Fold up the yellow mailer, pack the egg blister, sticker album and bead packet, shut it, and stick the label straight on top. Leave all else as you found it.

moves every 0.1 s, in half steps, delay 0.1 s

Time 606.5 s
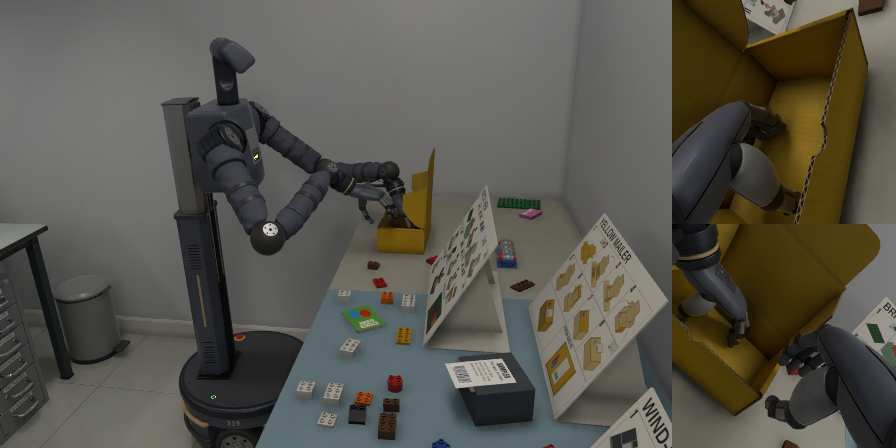C521 R527653653525597500597475501038t516523623i521575625m504576625r487576622l473578609e449640589 L551678682501600500452501588080t514502624i521406625m504407625r487404622l473403606e484640757

R500530496 Li500499500
R504526500
R504522500
R504520500
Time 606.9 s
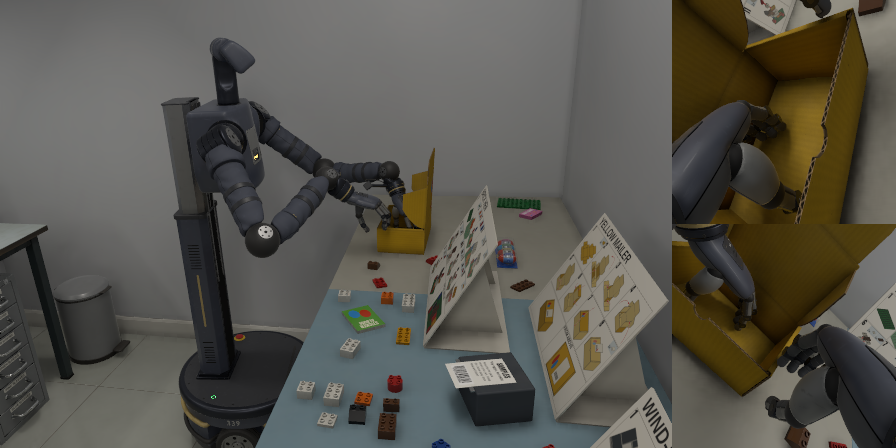C521 R525659651521598500598479500040t515520624i521574626m504575625r487576622l473578609e446641588 L551678682501600500452501588081t514502625i521405625m504408624r487404622l473403606e484640757

R503528498
R505534497
R505540497
R507540496498500508500
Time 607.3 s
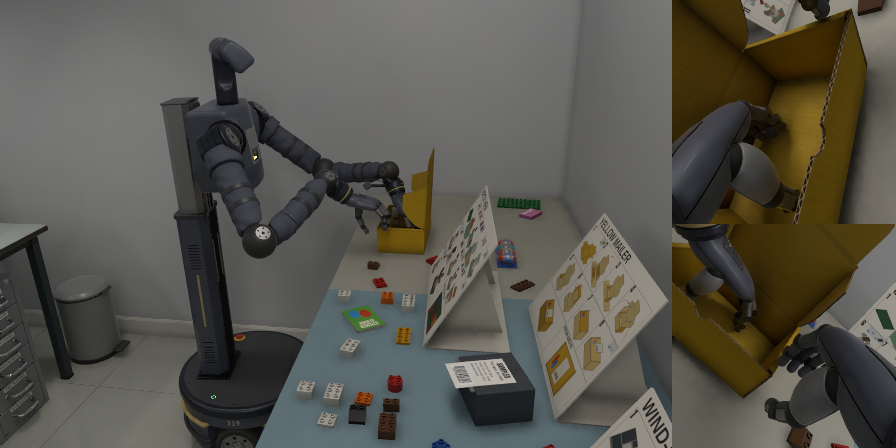C521 R525659651524597501597476500041t514519624i521575625m504575625r487576622l473578609e445641588 L551678682501600500452500587080t513501625i521405625m503406625r487404622l473403606e484640757

hold
hold
hold
Ri501501501
